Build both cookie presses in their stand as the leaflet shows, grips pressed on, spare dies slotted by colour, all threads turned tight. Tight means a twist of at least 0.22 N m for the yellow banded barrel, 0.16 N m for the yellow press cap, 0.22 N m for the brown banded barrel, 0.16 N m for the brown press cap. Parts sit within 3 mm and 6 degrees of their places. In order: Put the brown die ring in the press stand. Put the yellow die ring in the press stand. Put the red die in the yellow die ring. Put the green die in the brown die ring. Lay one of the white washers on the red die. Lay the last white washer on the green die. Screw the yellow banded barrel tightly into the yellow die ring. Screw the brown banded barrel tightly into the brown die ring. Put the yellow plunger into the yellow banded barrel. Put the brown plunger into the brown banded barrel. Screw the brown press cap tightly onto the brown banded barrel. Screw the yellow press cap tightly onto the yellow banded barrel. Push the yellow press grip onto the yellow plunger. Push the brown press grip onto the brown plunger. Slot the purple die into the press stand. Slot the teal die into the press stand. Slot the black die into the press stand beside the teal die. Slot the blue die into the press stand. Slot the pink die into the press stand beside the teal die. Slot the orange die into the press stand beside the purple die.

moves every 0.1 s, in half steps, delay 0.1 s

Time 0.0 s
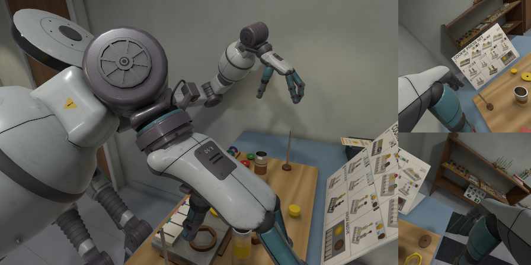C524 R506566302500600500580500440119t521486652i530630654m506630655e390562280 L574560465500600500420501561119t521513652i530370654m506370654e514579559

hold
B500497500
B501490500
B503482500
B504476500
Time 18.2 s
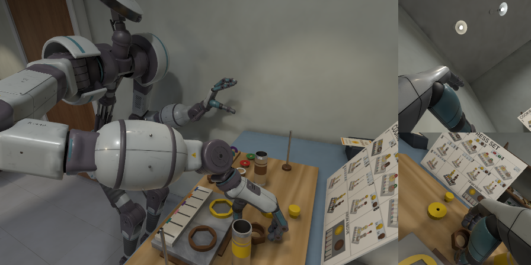C524 R532625367500600500596500471062t522517653i534599655m509599655e404534338 L538574520586501450503600508119t521514652i530370654m506370654e398623606

Ri500495500m500495500
Rt500504500i500495500m500495500
Rt500504500i500495500m500495500
Rt500499500i500495500m500499500
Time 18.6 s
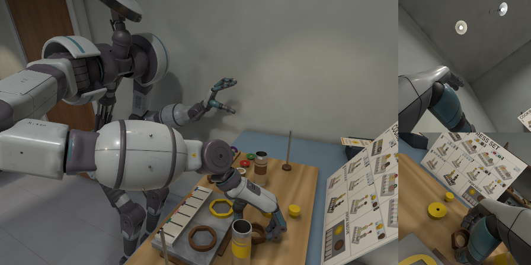C524 R532625367500600500596500471052t522520654i534593655m509593655e404534338 L538574520586501450503600508119t521514652i530370654m506370654e398623606

Rt500502500i500499500m500499500
Rt500509499i500498500m500497499
R500498500500498500500t501515498i499496499m500494498
R496482500500492500500t501515498i499494499m500493498
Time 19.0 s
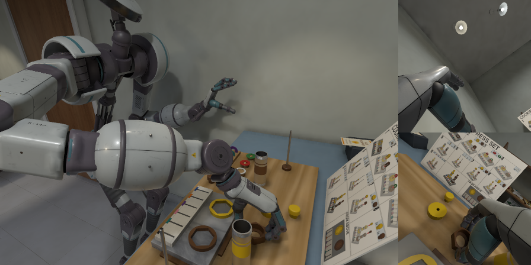C524 R532625367500600500596500471051t522521654i534592655m509592655e404534338 L538574520586501450503600508119t521514652i530370654m506370654e398623606

R490466500500486500500t501515497i499492498m500492498
R474458495500476500500
R458462492500468500500m500492498
R446468490500464500500
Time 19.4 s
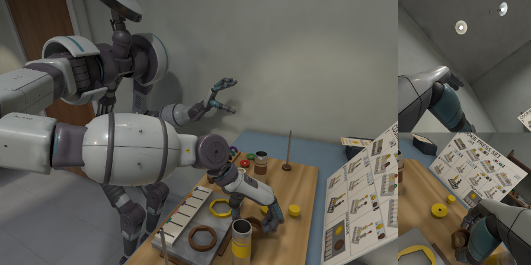C524 R529618367500600500599500484049t522522653i533591654m509591654e400531337 L538574520586501450503600508119t521514652i530370654m506370654e398623606

R442476490502464500500
R444482490502464500500
R444484490502466502500e448486500
R446488492502468502500e448484500
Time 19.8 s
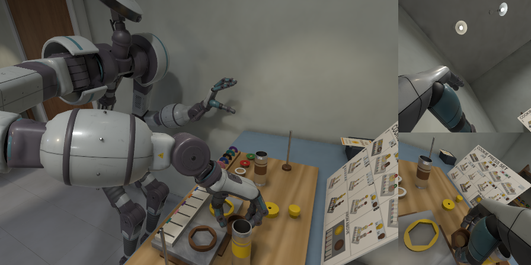C524 R518613365500600500600500509049t522522653i533591654m509591654e387527336 L538574520586501450504600508119t521514652i530370654m506370654e398623606

R446488490502468500500
R442490490502466500500
R440490490500464502500
R438498491500464502500
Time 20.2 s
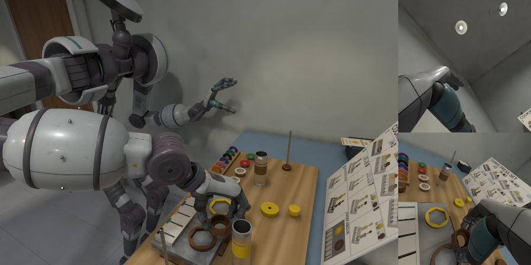C524 R506611363501600500595499532049t522522653i533591654m509591654e376526336 L538574520586501450504600508119t521514652i530370654m506370654e398623606

R444504492502466502500
R462516494502476502500
R484526497502486502500
R496524498
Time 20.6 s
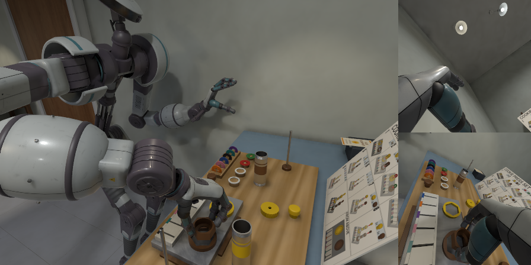C524 R497612362500600500586500550049t522522653i533591654m509591654e368528337 L538574520586501450504600508119t521514652i530370654m506370654e398623606

hold
R500502500
hold
hold
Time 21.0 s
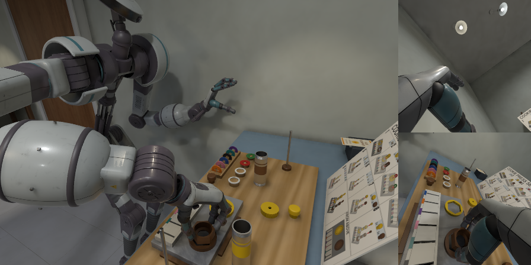C524 R497615361500600500586500551049t522522653i533591654m509591654e369529337 L538574520586501450503600508119t521514652i530370654m506370654e398623606

R498502502498502500500
R496506504
R496506504
R498508502
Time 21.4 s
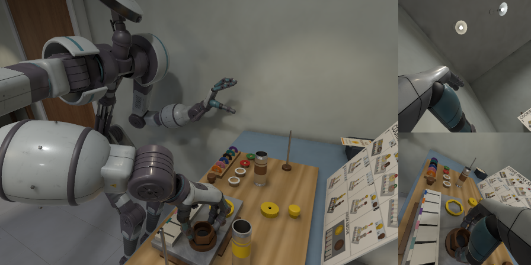C524 R496615362500600499586501551049t522522653i533591654m509591654e369529337 L538574520586501450503600508119t521514652i530370654m506370654e398623606

R500514500
R500518500e504500500
R500514500e502498500
Re500498500
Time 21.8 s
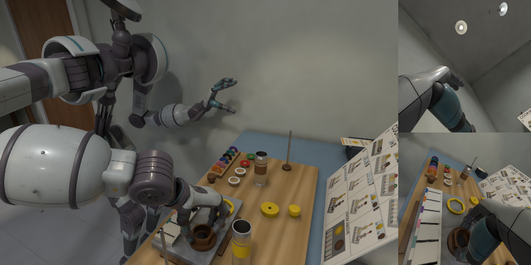C524 R496618362500600499586500550049t522522653i533591654m509591654e369529337 L538573520586501450503600508119t521514652i530370654m506370654e398623606

R500504500498500500500
hold
hold
R500502502t500512499i500495500m500494499
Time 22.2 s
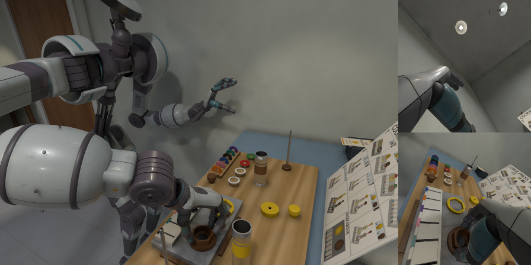C524 R496618362500600498586501550049t522522653i533591654m509591654e369529337 L538574520586501450503600508119t521514652i530370654m506370654e397622606

R500504500t500504500i500498500m500498500
R500504500t500499500i499500500m500501500
Ri500501500
Ri500501500
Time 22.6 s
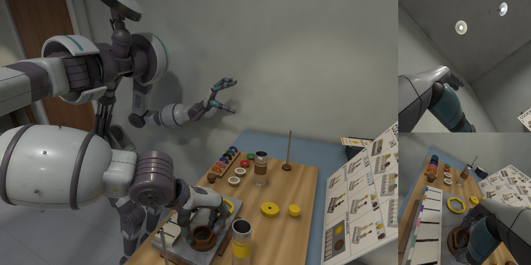C524 R496619362500600498586501550052t522520653i533592655m509591654e369529337 L538574520586501450503600508119t521514652i530370654m506370654e397622606

Rt500500499i500502500m500502500
Rt500498500i500503500m500504501
Rt500495500i500506500m500509501
Rt500495500m500511501
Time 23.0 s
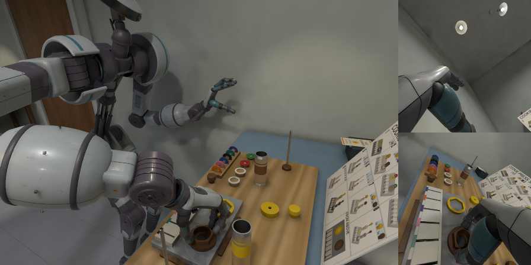C524 R496619362500600498586501550055t522518653i533594655m509592654e369529337 L538574520586501450503600508119t521514652i530370654m506370654e397622606

Rt500498500i500504500m500511501
R500498500t500501500i500501500m500504500
R500474500t500499500i500504500m500502500
R500444500500502500500t500498500i500504500
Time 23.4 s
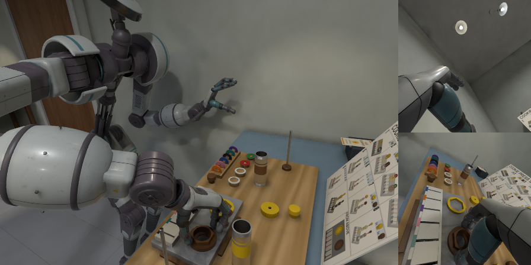C524 R496619362500600498586501550065t522515653i533599655m509603655e370529337 L538574520586501450503600508119t521514652i530370654m506370654e397622606

R502412496502506500500e484472501
R505398486502508500500
R514400461500510500500
R525418433500510500500
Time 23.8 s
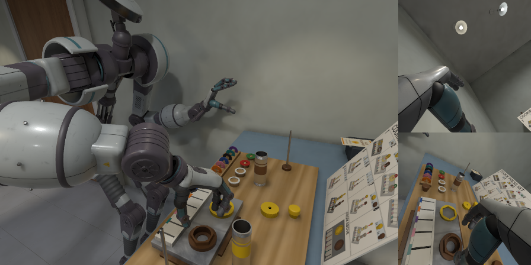C524 R497601360501600499588500547069t522513653i533603655m509604655e366525338 L538574520586501450504600508119t521514652i530370654m506370654e398623606

R532444409502508502500
R538466397502508502500
R538484393500510500500e538488496
R536498399498510500500
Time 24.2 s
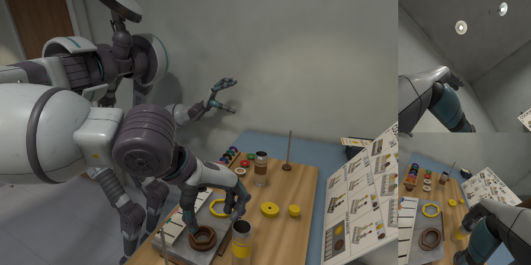C524 R504590342500600500591500541069t522513653i533603655m509604655e370523337 L538574520586501450503600508119t521514652i530370654m506370654e398623606

R527532423498510500500
R518576451500508500500
R507606474500508500500
R502612490498508500500e516528499
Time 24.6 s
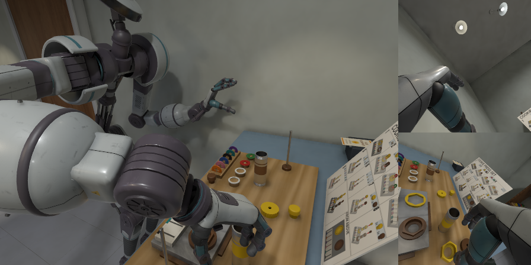C524 R509599327500600501594500535070t522513653i533603655m509604655e377524336 L538574520586501450503600508119t521514652i530370654m506370654e397622606

R498594500498506500500e508520500
R498566504498504498500e504516500
R500536504
hold
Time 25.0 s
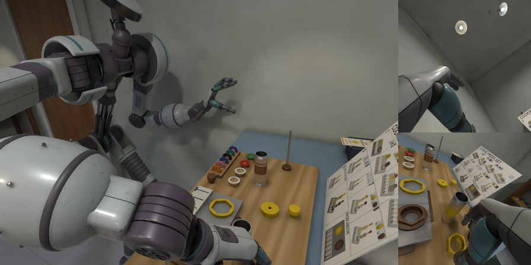C524 R509616327500600500595500531070t522513653i533603655m509604655e380529336 L538574520586501450503600508119t521514652i530370654m506370654e398622606

hold
hold
R498514500
R496530498500502500500
R496538498
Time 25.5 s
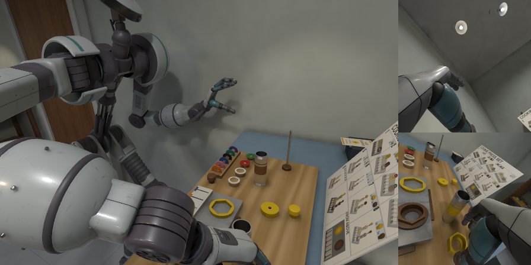C524 R509617327500600500595500532070t522513653i533603655m509604655e380530336 L538574520586501450503600508119t521514652i530370654m506370654e398623606

R498532498t500503500i500498500m500498500
R500522500t500506500i500495500m500495500
R500510500m500495500
Rt500505500i500495500m500495500
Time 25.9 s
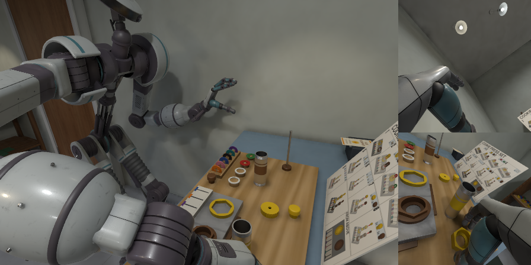C524 R508624327500600500595500531065t522516653i533601655m509602655e381533336 L538574520586501450503600508119t521514652i530370654m506370654e398623606

Rt500504500i500495500m500495500
R500502500i500495500m500495500
Rt500503500i500495500m500495500
Rt500503500i500495500m500495500
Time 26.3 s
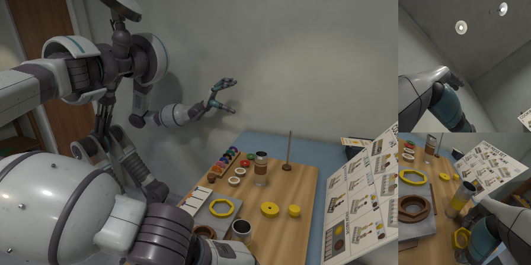C524 R508624327500600500595500531054t522521653i533594655m509595655e381533336 L538574520586501450503600508119t521514652i530370654m506370654e398623606

Rt500499500i500501500m500495500
Rt500504500i500499500m500498500
Rt500510499i500496499m500497499
R500496500t501516498i500493499m500495498
R500474500500498500500
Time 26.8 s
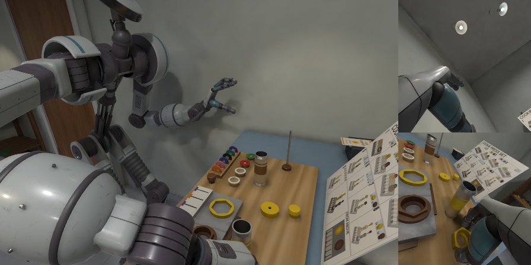C524 R508624327500600500595500531050t522522653i534592655m509592655e381533336 L538574520586501450503600508119t521514652i530370654m506370654e398623606

R500446500t501515498i499492499m500492498e490476500
R500414500500496500500
R500394502500494500500
R502386508500492500500
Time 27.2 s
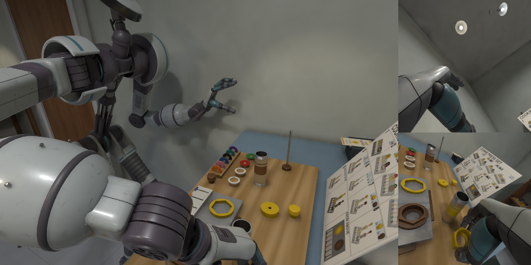C524 R508612327500600500594500533049t522522653i534591655m509592655e379529336 L538574520586501450503600508119t521514652i530370654m506370654e398623606

R501388518500492502500e488464502
R504400544500492502500e490462502
R505416568502494500500
R504454592502492502500
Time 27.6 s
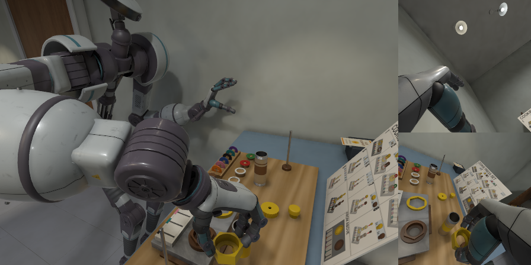C524 R509590333500600499593500538049t522522653i534591655m509592655e376522336 L538574520586501450503600508119t521514652i530370654m506370654e397622606

R506482604500492500500
R508512610500492500500e510496498
R508530610502492500500e514498499 Le500504500
R506540608502494500500e520504499
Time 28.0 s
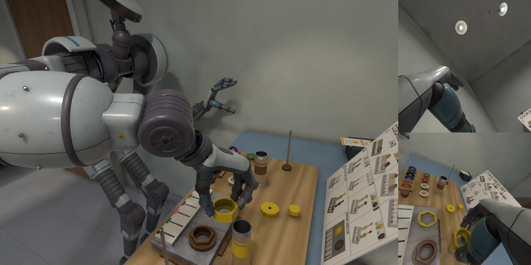C524 R510588354500600499590500543049t522522653i534591655m509592655e376520337 L538574520586501450503600508119t521514652i530370654m506370654e398623606

R508540604502494498500e524504499
R504556604502492500500e528510497
R506556598500492500500e536510497 Le500500500
R504566590500492500500e542518500
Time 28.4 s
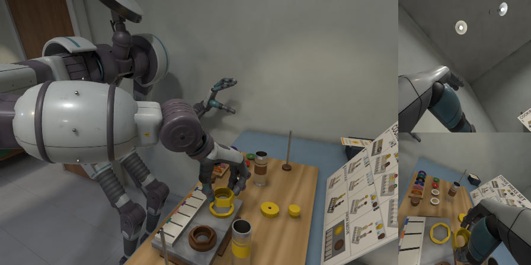C524 R511598376500600500588500547049t522522653i534591655m509592655e381521336 L538574520586501450503600508119t521514652i530370654m506370654e398623606

R505570576502492500500e540516500
R500576550502494500500
R501558520
R500532504
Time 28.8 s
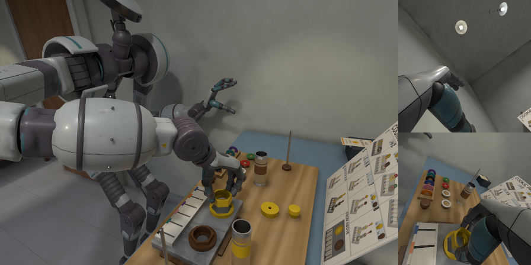C524 R512611389500600500586500551049t522522653i534591655m509592655e389525336 L538574520586501450503600508119t521514652i530370654m506370654e397623606

R498512500
hold
hold
R500506498500500502500
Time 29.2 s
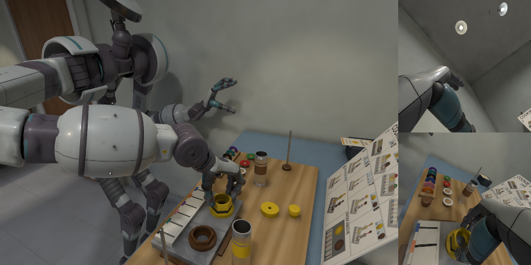C524 R512614389500600500586500551049t522522653i534591655m509592655e390527336 L538574520586501450503600508119t521514652i530370654m506370654e398623606

R500512498500502504500
R500518498
R500522500
R500516500
